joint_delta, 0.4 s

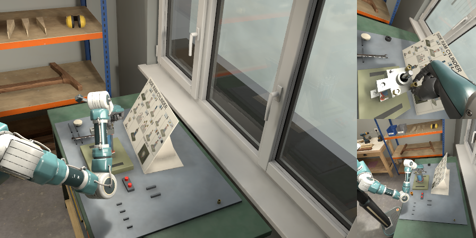R joints 37 21 -14 114 23 -105 18, 565 -149 1004, 4 0 -100, 100 9 4, 1, tips 13 36 125, 17 59 125, 7 45 70, -10 41 62, -22 41 56. Torso joints 696. Base. Camera -525 -883 1920, 77 30 -56, 40 -92 6

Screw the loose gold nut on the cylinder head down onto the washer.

R500500500500500500500506t504496500i498505500m500500499r500500499l501500499 B500500500
